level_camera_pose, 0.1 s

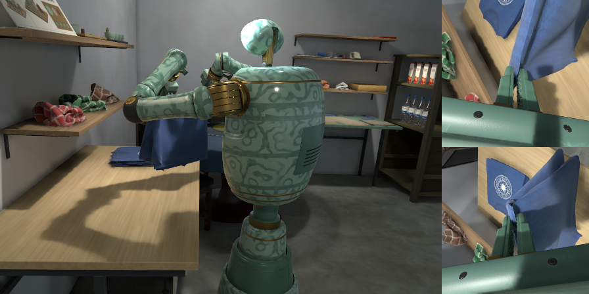R -75 186 1596, -40 79 47, 50 61 -61, 7. L -255 184 1454, -39 79 48, 51 62 -60, 7. Base. Camera 1397, 1 26 97, 100 -5 0
R481546649460579547550561439007 L436546613461579548551562440007 B500500500

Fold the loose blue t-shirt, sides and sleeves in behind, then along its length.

R481547649460579547550561439006 L436546614461579548551561440005 B488534478
